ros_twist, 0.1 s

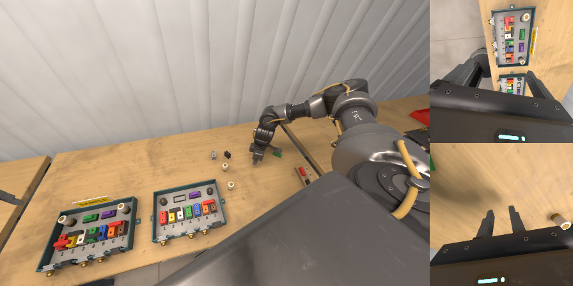R 429 -455 78, 0 0 -100, -71 70 0, 32. L 430 370 373, 0 0 -100, 84 -54 0, 110. Base. Head -28 49. Camera 119 -37 757, 58 -31 -75, -48 -88 0

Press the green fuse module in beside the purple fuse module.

right_twist: {linear: {x: 0.000, y: -0.242, z: 0.006}, angular: {x: 0.01, y: 0.00, z: -0.34}}
right_gripper: {position: 0.032}
left_twist: {linear: {x: 0.000, y: 0.000, z: 0.000}, angular: {x: 0.00, y: 0.00, z: 0.00}}
left_gripper: {position: 0.110}
cmd_vel: {linear: {x: 0.000, y: 0.000}, angular: {z: 0.00}}
head: {pan: 0.00, tilt: 0.00}
